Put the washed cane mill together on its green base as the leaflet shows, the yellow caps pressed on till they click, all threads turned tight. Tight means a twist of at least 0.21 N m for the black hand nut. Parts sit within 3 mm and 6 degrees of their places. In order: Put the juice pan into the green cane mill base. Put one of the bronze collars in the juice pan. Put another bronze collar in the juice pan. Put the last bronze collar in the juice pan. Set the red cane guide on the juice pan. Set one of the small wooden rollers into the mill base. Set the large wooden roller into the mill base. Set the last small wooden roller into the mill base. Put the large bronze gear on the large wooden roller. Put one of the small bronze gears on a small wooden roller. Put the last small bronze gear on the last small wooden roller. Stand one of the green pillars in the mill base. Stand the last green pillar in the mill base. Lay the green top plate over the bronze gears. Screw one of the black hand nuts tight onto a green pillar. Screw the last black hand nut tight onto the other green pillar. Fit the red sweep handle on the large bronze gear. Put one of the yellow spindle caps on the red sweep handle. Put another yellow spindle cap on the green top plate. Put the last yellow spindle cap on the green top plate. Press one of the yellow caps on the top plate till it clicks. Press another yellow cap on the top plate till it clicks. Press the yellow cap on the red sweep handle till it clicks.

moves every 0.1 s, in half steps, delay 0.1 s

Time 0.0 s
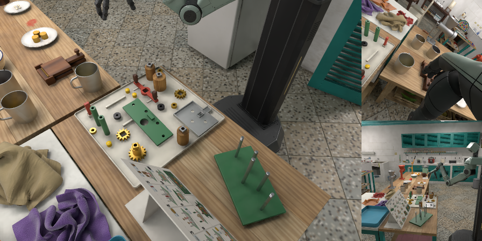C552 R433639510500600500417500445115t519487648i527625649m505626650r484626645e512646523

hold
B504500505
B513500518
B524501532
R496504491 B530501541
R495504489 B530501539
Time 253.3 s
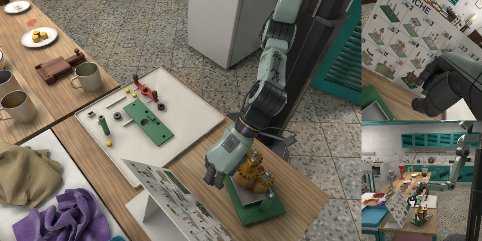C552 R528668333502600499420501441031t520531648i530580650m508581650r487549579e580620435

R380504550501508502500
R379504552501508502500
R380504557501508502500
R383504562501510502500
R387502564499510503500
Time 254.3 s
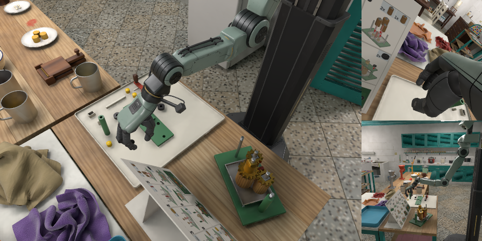C552 R463670367501600499412501453031t520531648i530581650m508581650r487549579e556616439

R395502580501510502500
R398504581501508502500
R401504579501508502500
R408502572501508502500
R431500555501506502500
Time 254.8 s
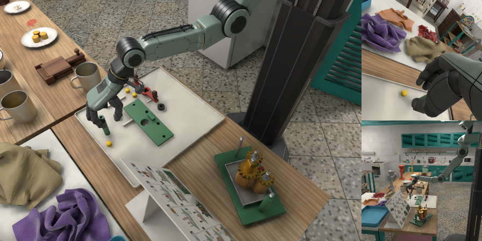C552 R435671389501600500408501461031t520531648i530581650m508581650r487549579e539608442

R456500536
R481500515499502503500
R497500502
hold
hold
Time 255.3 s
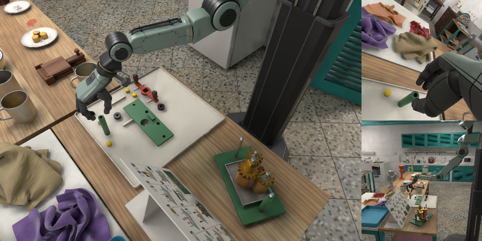C552 R426671396500600500407500463031t520531648i530581650m508581650r487549579e531603444

hold
hold
R502520499
R503542501
R503548501
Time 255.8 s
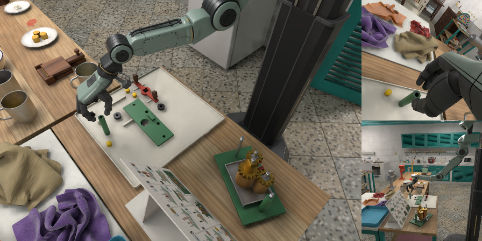C552 R427674395500600500407500463031t520531648i530581650m508581650r487549579e531603444

R500538500t500501500i500498500m500498500
R500526500t500505500i500495500m500495500
R500514500t500508500i500491500m500492500
Rt500509500i500495500m500495500
R500502500t500503500i500494500m500495500
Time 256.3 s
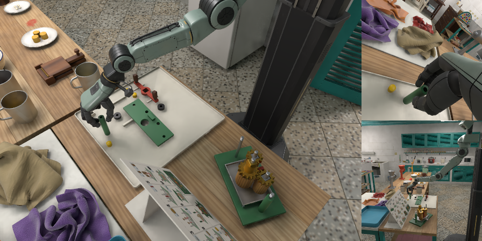C552 R427682396500600500407500463020t520537649i530575650m508575650r487549579e529601443

Rt500503500m500496500
Ri500498499m500499499
Rt500508497i500497498m500498498r500500498
Rt501514496i499495498m499496498r500500496
Rt501514495i499494498m499495498
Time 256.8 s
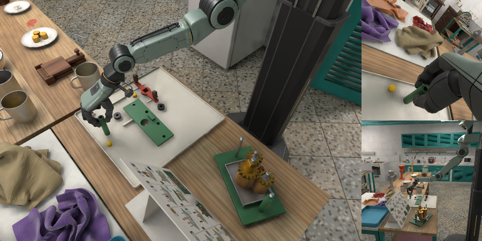C552 R427682396500600500407500463013t520540648i531572649m508573649r487549578e529601443

R500494500t501512496i499493498m499494498r500500496
R500474500m500493498r500500497
R502452499i499492498r500500497
R517438496m500494498r500501497
R532434494r500501497
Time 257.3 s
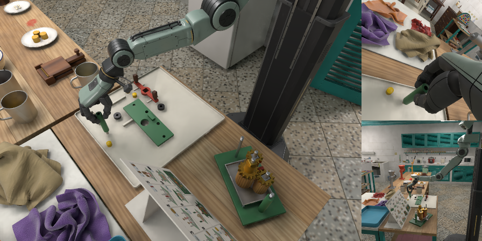C552 R427675395500600500407500463011t520541648i531571650m508572649r487549573e531602443

R556448487
R581466481t501512497r500501497
R596476478502500499500
R607476474
R616474473r499501498
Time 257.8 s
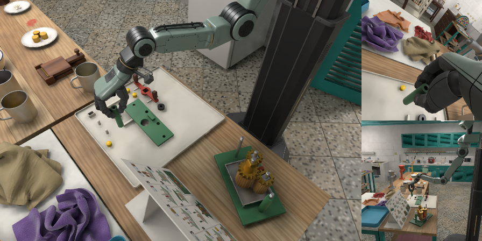C552 R447663391499600500407499463011t520541648i531571650m508572649r487550569e547614446

R620472472
R625472472
R625472471
R622472471501502497500
R624472470
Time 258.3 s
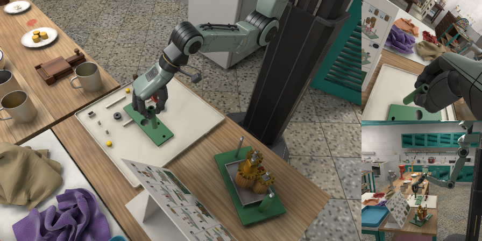C552 R480655383499600500407499463011t520541648i531571650m508572649r486551567e569623451

R624472470
R625472471
R625472471
R624472470
R624472470
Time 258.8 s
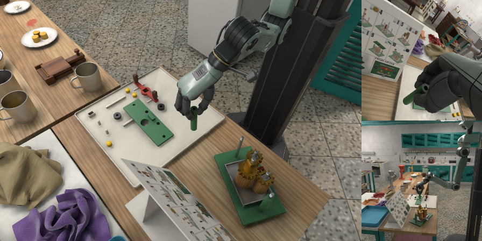C552 R514647376499600500407499464011t520541648i531571650m508572649r486551567e583626456

R624472470
R622472471
R614482474
R596496476
R555518486
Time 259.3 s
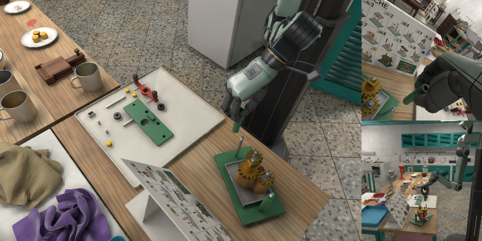C552 R546641368499600500407499464011t520541648i531571650m508572649r486551567e589626457

R516534495
R500526500501500497500
hold
hold
R502500499
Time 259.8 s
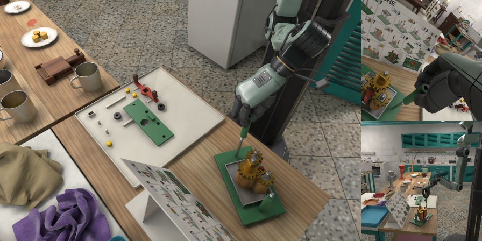C552 R550646367500600500407500464011t520541648i531571650m508572649r486551567e591626458

hold
hold
R501502502498500501500
R504504502496500505500
R504508502496500505500t502512496i498493497
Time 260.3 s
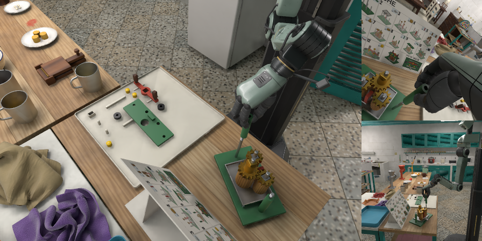C552 R550646367499600499407499464011t520541648i531571650m508572649r486551567e591627458

R503510501
R501510502498500501500
R500510500
R500508500
R500500500500500500500
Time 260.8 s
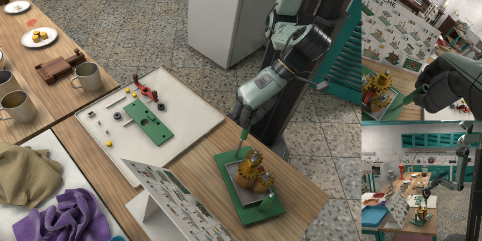C552 R551648367497600497407496464011t520541648i531571649m508571649r486551567e592627462

hold
hold
hold
hold
hold
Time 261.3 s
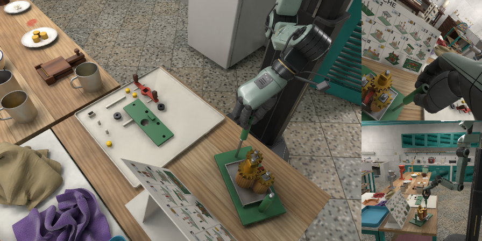C552 R551648367497600497407496464011t520541648i531571649m508571649r486551567e592627462

R500498500
R500492500
R500486500
R500488500
hold
hold
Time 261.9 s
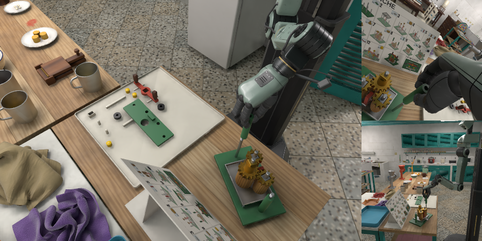C552 R551646367497600497407496464011t520541648i531571649m508571649r486551567e591627461

hold
R498502501503500501500
R498504501
R498506501503502501500
R498508501
R500510500502500499500
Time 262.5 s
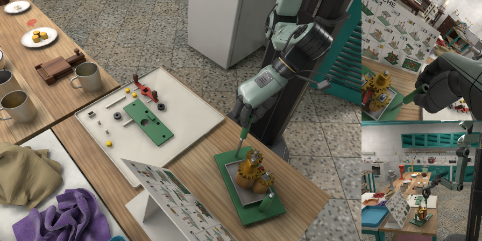C552 R551647367497600499406497465011t520541648i531571649m508571649r486551567e591627460

R501510502
R500506500
R500502500
hold
hold
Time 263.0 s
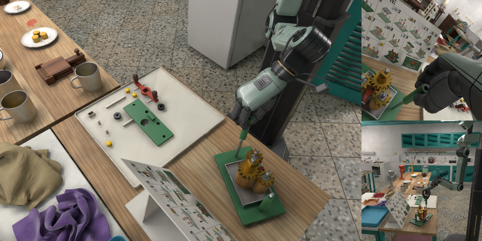C552 R551649368497600500406497465011t520541648i531571649m508571649r486551567e591627460

R500522500
R500546500
R499562503
R499570503
R500570500
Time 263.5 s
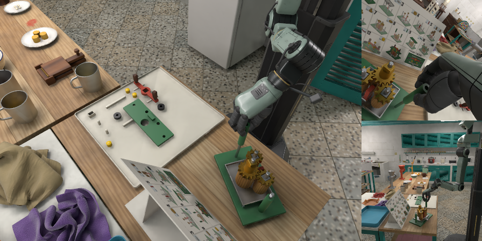C552 R551659368497600500406497465011t520541648i531571649m507571649r486551567e592627464

R500568500
R501568502
R501562502
R500544500
R500526500
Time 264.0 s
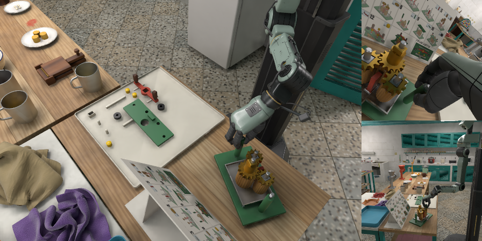C552 R551678368497600500406497465011t520541648i531571649m507571649r486551567e592627467

R500510500
R501502502t500512496
hold
hold
R498502501
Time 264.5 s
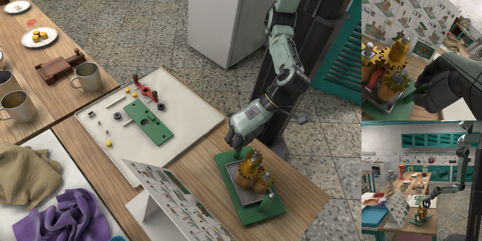C552 R551680368497600500406497465011t520541648i531571649m507571649r486551567e592627468

R498504501t500509498i499494499m500496498
Rt500503499i500498499m500499499
Rt500499500i500501500m500501500
hold
Rt500499500i500501500m500501500
Ri500501500m500501500
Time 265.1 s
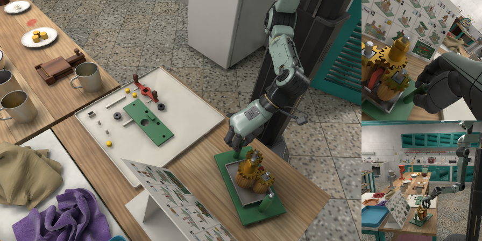C552 R551680368497600500406497465014t520540648i531573650m507573649r486551567e592627468

R500494500t500497500i500503500m500503500
R500474500t500495500i499505500m500505500
R498452501t500499500i499501500m500501500
R484442508500498500500t500497500i500503500m500504500r500499504
R463448517500496500500t500494500i500506500m500506500r501497507
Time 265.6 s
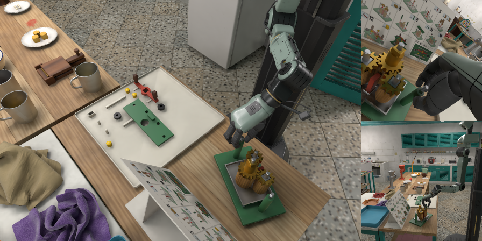C552 R550673368497600499407497464021t520536648i530577650m507576649r486551567e592627468

R434478531503492501500t500489500i501510500m500510500r501498509
R410512544504488499500t500487500i500512500m501512500r501498508
R400526548503488501500t500487500i500512500m501512500r500500506
R400526548501490502500t500488500i500512500m500512500
R400526548501490502500t500488500i500512500m500511500
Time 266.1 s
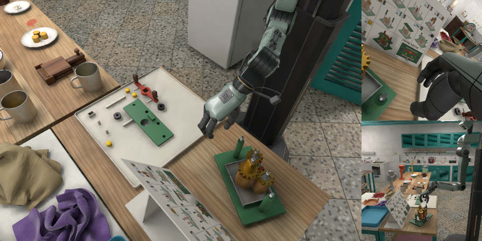C552 R529672378498600501410499456052t520521648i531592650m508592649r487548579e594627471

R400528548504488502500t500488500i500511500m500511500
R398526549504488502500t500488500i500511500m500511500
R392528551502488503500t500489500i500511500m500511500
R389530553502488503500t500491500i500509500m500509500
R386530555504488502500i500505500
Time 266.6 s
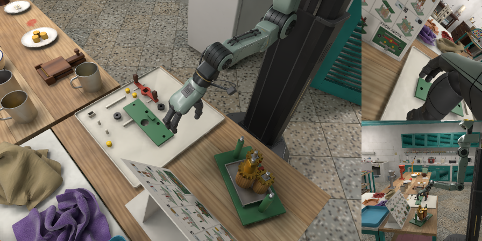C552 R500679392497600503416500446087t519503648i531609650m508609649r487549579e591627467

R384530556504486502500
R387530554502486503500
R395528551502488503500
R418520539504492502500
R445512526502494503500
